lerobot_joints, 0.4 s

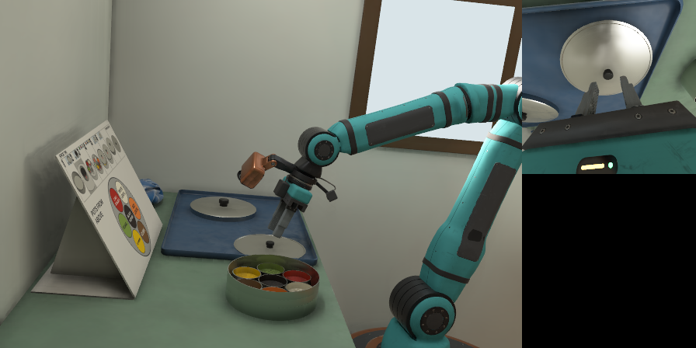R joints -14 -23 133 1 48 -1, 474 102 54, 36 10 -93, -24 97 1, 40. Camera 515 1439 511, 1 -97 -24, -99 -3 10
{"j1.pos": -13.6, "j2.pos": -22.8, "j3.pos": 132.7, "j4.pos": 0.7, "j5.pos": 48.3, "j6.pos": -0.5, "grip.pos": 36}

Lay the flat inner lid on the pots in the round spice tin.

{"j1.pos": -13.7, "j2.pos": -21.1, "j3.pos": 134.4, "j4.pos": 0.7, "j5.pos": 44.8, "j6.pos": -0.5, "grip.pos": 36}
